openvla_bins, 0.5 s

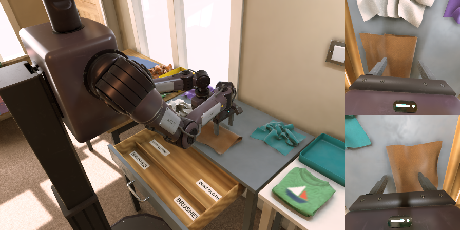R 241 59 1173, 10 80 59, -79 43 -44, 85. L 154 4 1262, 10 80 59, 79 -43 45, 85. Base. Camera 1613, -10 -80 -59

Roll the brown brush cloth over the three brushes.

129 136 134 128 128 128 197 129 136 134 128 128 128 197 128 128 128
